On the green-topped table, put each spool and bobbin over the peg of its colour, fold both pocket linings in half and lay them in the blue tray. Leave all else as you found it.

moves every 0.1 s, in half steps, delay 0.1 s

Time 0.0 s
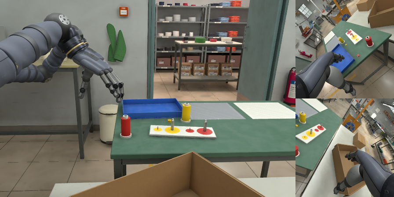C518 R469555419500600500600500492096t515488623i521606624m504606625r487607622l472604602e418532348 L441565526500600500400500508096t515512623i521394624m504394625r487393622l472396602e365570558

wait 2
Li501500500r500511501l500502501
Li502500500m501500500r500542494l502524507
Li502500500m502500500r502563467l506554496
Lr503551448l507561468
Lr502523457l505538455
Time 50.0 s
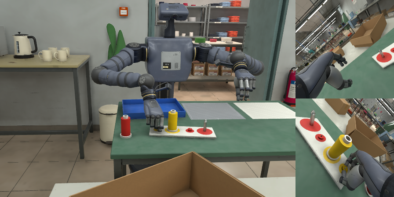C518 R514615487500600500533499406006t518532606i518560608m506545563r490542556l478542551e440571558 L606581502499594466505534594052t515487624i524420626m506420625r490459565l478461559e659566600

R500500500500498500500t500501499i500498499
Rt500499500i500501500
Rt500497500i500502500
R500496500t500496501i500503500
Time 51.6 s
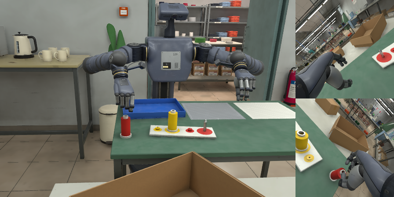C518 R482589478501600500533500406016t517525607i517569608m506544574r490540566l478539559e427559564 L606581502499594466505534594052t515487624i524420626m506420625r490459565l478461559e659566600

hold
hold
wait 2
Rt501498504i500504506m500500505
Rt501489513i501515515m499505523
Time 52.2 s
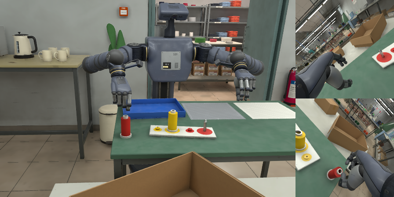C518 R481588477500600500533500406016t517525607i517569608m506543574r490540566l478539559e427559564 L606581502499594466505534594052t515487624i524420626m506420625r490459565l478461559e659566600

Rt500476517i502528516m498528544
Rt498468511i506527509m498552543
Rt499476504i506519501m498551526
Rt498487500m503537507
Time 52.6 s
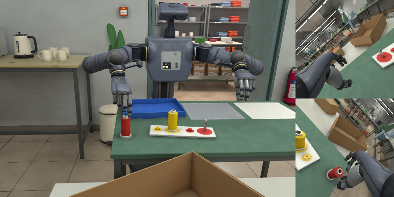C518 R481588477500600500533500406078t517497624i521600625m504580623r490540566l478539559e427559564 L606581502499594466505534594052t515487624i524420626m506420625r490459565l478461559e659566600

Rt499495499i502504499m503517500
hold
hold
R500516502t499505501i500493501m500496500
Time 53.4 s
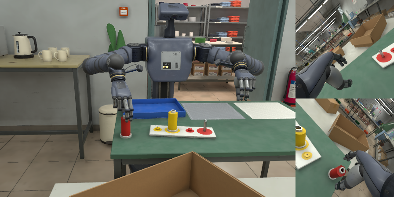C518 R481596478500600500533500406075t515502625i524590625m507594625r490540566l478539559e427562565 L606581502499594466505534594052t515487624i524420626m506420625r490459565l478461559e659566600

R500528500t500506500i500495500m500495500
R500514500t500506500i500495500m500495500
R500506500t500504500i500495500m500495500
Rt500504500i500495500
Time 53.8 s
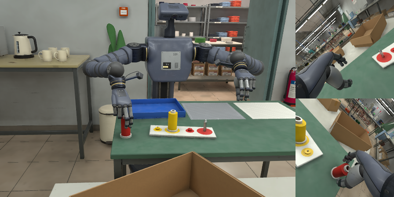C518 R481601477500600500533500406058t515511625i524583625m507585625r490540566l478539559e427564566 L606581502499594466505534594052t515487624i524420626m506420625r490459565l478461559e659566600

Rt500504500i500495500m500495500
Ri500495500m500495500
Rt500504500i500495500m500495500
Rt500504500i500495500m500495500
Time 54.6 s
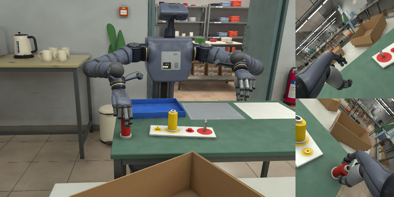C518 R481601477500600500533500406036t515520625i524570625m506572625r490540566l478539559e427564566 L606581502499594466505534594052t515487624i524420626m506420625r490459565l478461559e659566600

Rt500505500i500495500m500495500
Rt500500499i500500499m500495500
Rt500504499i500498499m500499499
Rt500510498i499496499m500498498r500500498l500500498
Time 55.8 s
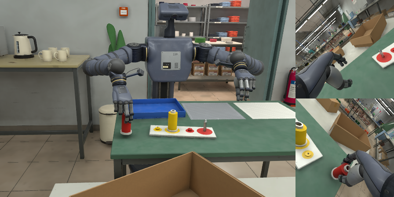C518 R484594478501600500534499406031t515522624i523568626m506569625r490540559l479540553e428561564 L606581502499594466505534594052t515487624i524420626m506420625r490459565l478461559e659566600

R572426507502492500500
R574424507500494500500
R578430508500494500500r500501498l500501499
R584438508500494500500
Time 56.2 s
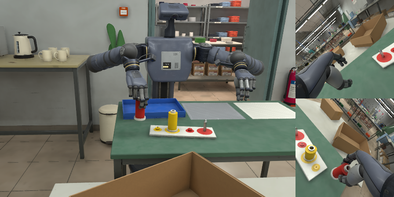C518 R500578479500600500539500408031t515522624i523568626m506569625r490541557l479540552e437554557 L606581502499594466505534594052t515487624i524420626m506420625r490459565l478461559e659566600

R593452508500492500500
R599466509500490500500r499502499l500501499
R602482510500490500500e564482472
R604496510500490500500e568486475
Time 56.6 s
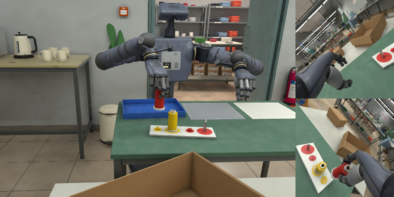C518 R521571481500600500545500410031t515522624i523568626m506569625r490543556l478542551e451550550 L606581502499594466505534594052t515487624i524420626m506420625r490459565l478461559e659566600

R604506510498490500500e569496477
R604516510498490500500e573502480
R601522508500492500500e574504483
R599528509500492500500e573504488
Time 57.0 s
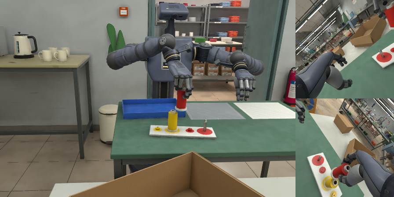C518 R544573483500600500551500414031t515522624i523568626m506569625r490543556l478542551e467549546 L606581502499594466505534594052t515487624i524420626m506420625r490459565l478461559e659566600

R594536510500492500500
R588536509498492500500
R568530506498494500500
R544520504500496498500
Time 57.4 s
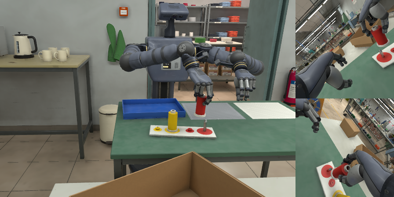C518 R562581485499600500556500417031t515522624i523568626m506569625r490543556l478542551e481552545 L606581502499594466505534594052t515487624i524420626m506420625r490459565l478461559e659566600

R520510503500498498500
hold
hold
hold
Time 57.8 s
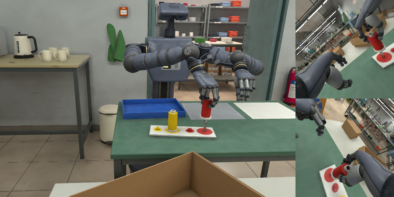C518 R565582485500600500556500417031t515522624i523568626m506569625r490543556l478542551e484552545 L606581502499594466505534594052t515487624i524420626m506420625r490459565l478461559e659566600

R500510500499500498500
R500520500499500494500
R498530500
R499536498
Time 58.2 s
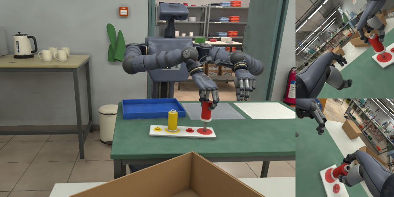C518 R565586485503600500556498417031t515522624i523568626m506569625r490543556l478542551e482555545 L606581502499594466505534594052t515487624i524420626m506420625r490459565l478461559e659566600

R500546500
R500552500
R500546500e493516503
R500532500e498512501
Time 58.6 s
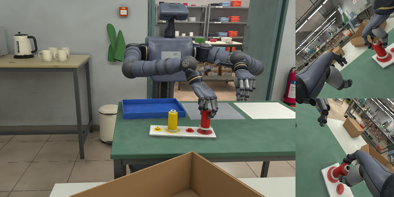C518 R565596485503600500556498417031t515522624i523568626m506569625r490543556l478542551e481560545 L606581502499594466505534594052t515487624i524420626m506420625r490459565l478461559e659566600

R500514502e498508501
Ri499492497
hold
hold
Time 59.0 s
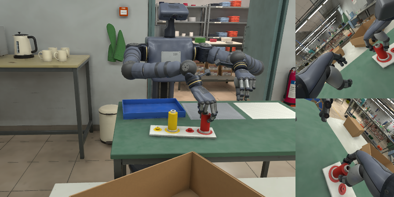C518 R565598485503600500556498417031t515522624i523568625m506569625r490543556l478542551e481561546 L606581502499594466505534594052t515487624i524420626m506420625r490459565l478461559e659566600

R500500500500498500500t500508499i500495499m500497499
R500500500500496500500t500503500i500498500m500499500
Rt500499500i500501500m500501500
Rt500498500i500502500m500502500
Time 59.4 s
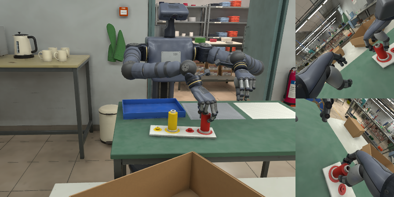C518 R565598485503600500558498418033t515521625i524568625m506569625r490543556l478542551e481561546 L606581502499594466505534594052t515487624i524420626m506420625r490459565l478461559e659566600

R498496500t500497500i500503500m500504500
R498490500t500496500i500504500m500505500
R500478500t500493500i500510500m500509500r500498504l500498504
R502464500t500495500l500499503
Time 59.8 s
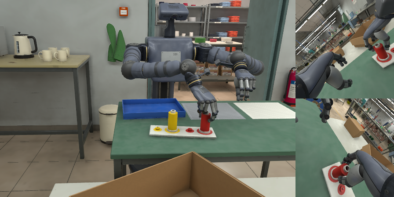C518 R565596485503600500558498418043t515516625i524574625m506575625r490543556l478541551e481560545 L606581502499594466505534594052t515487624i524420626m506420625r490459565l478461559e659566600

R502448500r500498507l501498506
R499440506498502500500t500507500i500495500m500495500r500499507l501499506
R494446523491508496500i500495500m500495500
R491456539483514492500i500495500m500495500
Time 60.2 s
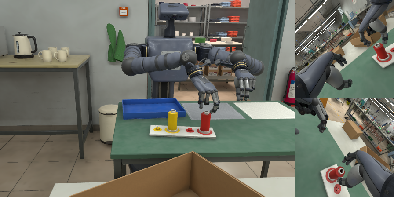C518 R565585487504600497556495417042t515518625i524575625m506575625r490541565l478539559e479556545 L606581502499594466505534594052t515487624i524420626m506420625r490459565l478461559e659566600

R490468541481514491500i500499500e459494500
R494478534485510494500t501507499i500497500m500496499r500500499l501500499e471494501
R497490520493506496500t500502500i500499500m500499500r500500501l501500500e485496501
Rt501505499i500497500m500497499r500500499l500500499
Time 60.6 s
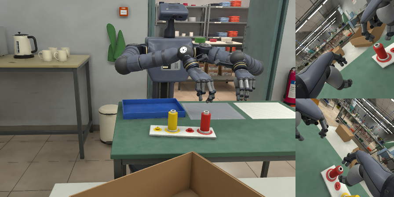C518 R564579494509599485548483414033t515524624i524573625m506572625r490541565l479539559e472555545 L606581502499594466505534594052t515487624i524420626m506420625r490459565l478461559e659566600

R498500500500500500500t500497500i500499500m500501500r500500501l500500501
hold
R500500500i500501500
hold
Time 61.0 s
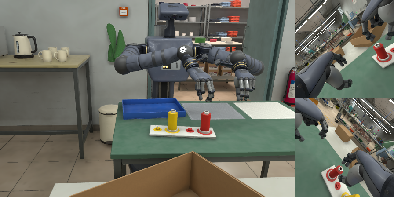C518 R564579493509599485548483414035t515522624i524572625m506573625r490541566l479539560e472555545 L606581502499594466505534594052t515487624i524420626m506420625r490459565l478461559e659566600

B497500501
B489500502
B478500504
B466500507
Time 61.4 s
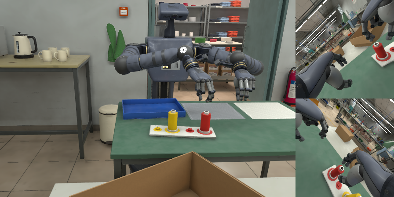C518 R564580497509599486549484414036t515521624i524572625m506573625r490541566l479539560e472555550 L606582506499594466504534594052t515487624i524420626m506420625r490459565l478461559e659566605

B455500509
B447499511
B441499512
B437499512
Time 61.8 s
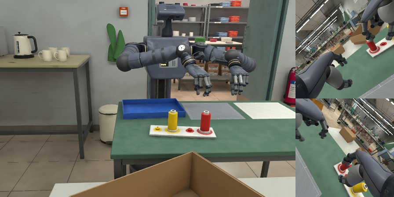C518 R566580521509599486551483416036t515521624i524572625m506573625r490541566l479539560e472555569 L607581531500594466501534594052t515487624i524420626m506420625r490459565l478461559e657566631

B435499511
B435499512
B438499511
B443500510
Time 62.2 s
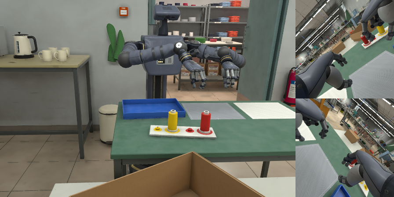C518 R566579550510599486554483418036t515521624i524572625m506573625r490541566l479539560e471555595 L607581562501594466498534594052t515487624i524420626m506420625r490459565l478461559e653566663

B450500508
B458500508
B469500507
B481500504
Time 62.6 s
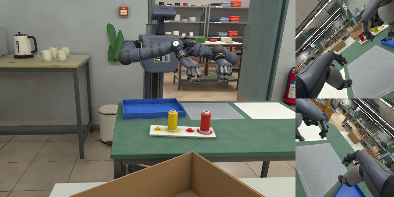C518 R565579570510598486556483419036t515521624i524572625m506573625r490541566l479539560e469555612 L606580582502594465496535594052t515487624i524420626m506420625r490459565l478461559e650566684

B492500502
hold
hold
hold
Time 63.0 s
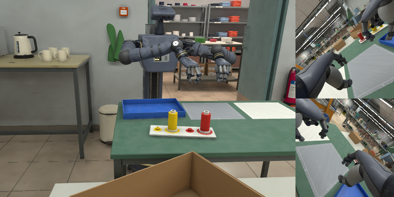C518 R565580571510599486556483419036t515521624i524572625m506573625r490541566l479539560e469555613 L606581583502594466495534594052t515487624i524420626m506420625r490459565l478461559e649566686

hold
R492510518492504497500t500496500i500504500m500504500
R486526533486510493500 L499502497t500495500i500504500m500504500
R479540550478514490500 L493510491497502501500t500492500i500508500m500508500
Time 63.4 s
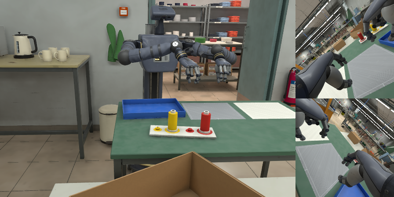C518 R563582574512597481553478418042t515519624i524575625m506576625r490541566l479539560e466558614 L606581583502594466495534594050t515486624i524421626m506421625r490459565l478461559e649566686

R475544561472516488500 L483520481494504500500t500495500i499503500m500502500
R475548567470518488500 L473534467487506500500i500503500m500502500
R475548567471518486500e487552513 L463544453483510500500t500496500i500505500m500505500
R475548566472518488500e498548512 L458554445481512500500m500505500
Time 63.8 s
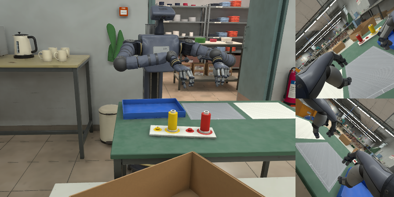C518 R558592587517589459539455420044t515518624i524576625m506577625r490541566l479539560e460568616 L600588576500591458500542591039t515481624i524427626m506426625r490459565l478461559e646571683

R475548566472518488500e507554515 L458554445480512502500t500496500m500504500
R477550566470518488500e515560518 L459554448480510502500i500502500
R476548564470518488500e521556518 L462550451481510500500t500493499i499504499m500504499r500500499l501499499
R480540552476516490500 L471538462485508501500t500498500i500501500m500501500r500500501l501500500
